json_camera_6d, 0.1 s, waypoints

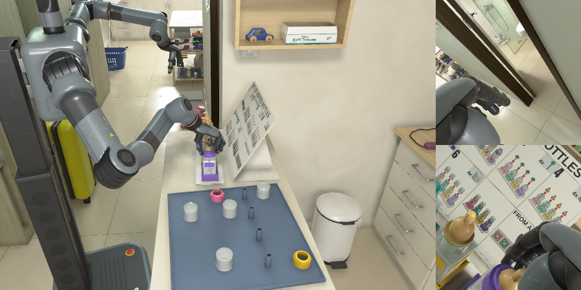R -33 20 1258, 0 86 51, 95 -16 27, 42, tips 17 17 123, 26 76 124, 6 75 124, -14 43 56. L -215 -389 1664, 0 86 51, -35 48 -81, 96, tips 17 13 122, 29 -106 123, 6 -107 125, -18 -107 121. Camera 1627, 0 -86 -51
{"right": {"position": [-0.033, 0.020, 1.258], "rotation": [-0.316, -0.482, 0.817, 0.949, -0.162, 0.271], "gripper": 0.042, "thumb": [0.017, 0.017, 0.123], "index": [0.026, 0.076, 0.124], "middle": [0.006, 0.075, 0.124], "ring": [-0.014, 0.043, 0.056]}, "left": {"position": [-0.215, -0.389, 1.664], "rotation": [0.938, 0.173, -0.300, -0.346, 0.478, -0.807], "gripper": 0.096, "thumb": [0.017, 0.013, 0.122], "index": [0.029, -0.106, 0.123], "middle": [0.006, -0.107, 0.125], "ring": [-0.018, -0.107, 0.121]}}

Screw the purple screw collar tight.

{"right": {"position": [-0.033, 0.021, 1.259], "rotation": [-0.119, -0.499, 0.859, 0.993, -0.058, 0.104], "gripper": 0.028, "thumb": [0.020, 0.040, 0.118], "index": [0.025, 0.064, 0.122], "middle": [0.006, 0.065, 0.121], "ring": [-0.013, 0.043, 0.056]}, "left": {"position": [-0.215, -0.390, 1.664], "rotation": [0.934, 0.181, -0.309, -0.359, 0.477, -0.802], "gripper": 0.096, "thumb": [0.017, 0.013, 0.122], "index": [0.029, -0.106, 0.123], "middle": [0.006, -0.107, 0.125], "ring": [-0.018, -0.107, 0.121]}}
